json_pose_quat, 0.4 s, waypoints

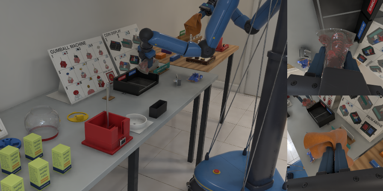R 570 29 1131, 1 78 -62, 100 4 7, 7. L 382 509 941, 46 -32 -83, 88 32 36, 43. Base. Camera -1175 1435 1508, 79 -47 -39, -49 -87 4
{"right": {"position": [0.570, 0.029, 1.131], "rotation": [0.292, -0.611, -0.661, -0.323], "gripper": 0.007}, "left": {"position": [0.382, 0.509, 0.941], "rotation": [0.291, 0.584, 0.758, 0.012], "gripper": 0.043}, "base": [0.000, 0.000, 0.000]}

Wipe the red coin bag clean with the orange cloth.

{"right": {"position": [0.574, 0.034, 1.143], "rotation": [0.291, -0.625, -0.645, -0.329], "gripper": 0.004}, "left": {"position": [0.450, 0.412, 0.976], "rotation": [0.507, 0.553, 0.654, -0.094], "gripper": 0.042}, "base": [0.000, -0.001, 0.001]}
